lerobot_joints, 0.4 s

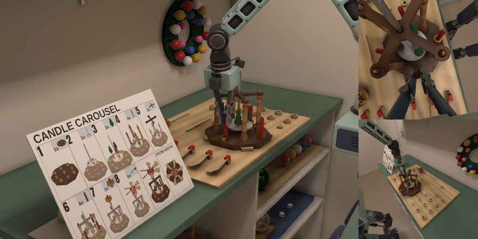R joints -35 31 -15 108 -5 46 116, 461 127 110, 0 -20 -98, -100 1 -1, 13. Torso joints 416. Base. Camera -272 1395 649, 55 -76 -35, -81 -59 0
{"j1.pos": -34.8, "j2.pos": 31.3, "j3.pos": -14.5, "j4.pos": 108.1, "j5.pos": -4.9, "j6.pos": 45.9, "j7.pos": 116.0, "grip.pos": 9, "t1.pos": 415.7, "forward.pos": 0.0, "left.pos": 0.0, "turn_left.pos": 0.0}

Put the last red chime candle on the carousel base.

{"j1.pos": -34.4, "j2.pos": 32.7, "j3.pos": -14.3, "j4.pos": 108.3, "j5.pos": -4.5, "j6.pos": 44.2, "j7.pos": 115.8, "grip.pos": 6, "t1.pos": 414.4, "forward.pos": 0.0, "left.pos": 0.1, "turn_left.pos": 0.0}
